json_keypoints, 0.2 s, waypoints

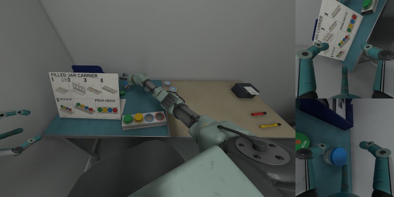R 812 -150 71, 78 27 -56, 55 -73 41, 86, tips 0 -51 147, 44 25 147, -44 25 147. L 419 286 266, 62 -53 -57, -78 -48 -41, 90, tips 0 53 147, 46 -27 146, -46 -27 147. Base. Head -24 46. Camera 99 -31 583, 63 -28 -72, -41 -91 0
{"right": {"points": [718.4, -182.0, 138.4, 783.4, -111.5, 49.1, 841.2, -188.2, 92.9], "thumb": [0.0, -51.2, 146.7], "index": [43.9, 25.2, 146.9], "middle": [-43.6, 25.3, 146.8]}, "left": {"points": [343.7, 350.0, 335.0, 375.7, 260.2, 243.7, 461.5, 312.6, 288.6], "thumb": [0.0, 53.0, 146.6], "index": [45.9, -26.9, 146.2], "middle": [-45.8, -26.5, 147.0]}, "base": [0.0, 0.0, 0.000], "head": [-0.420, 0.801]}

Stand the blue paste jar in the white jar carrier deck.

{"right": {"points": [718.9, -182.6, 138.1, 784.1, -112.3, 48.8, 841.6, -188.8, 92.5], "thumb": [0.0, -51.0, 146.7], "index": [44.2, 25.5, 146.9], "middle": [-43.9, 25.6, 146.8]}, "left": {"points": [343.7, 350.0, 335.0, 375.7, 260.2, 243.6, 461.5, 312.5, 288.6], "thumb": [0.0, 52.9, 146.6], "index": [46.0, -26.9, 146.2], "middle": [-45.2, -26.8, 147.1]}}
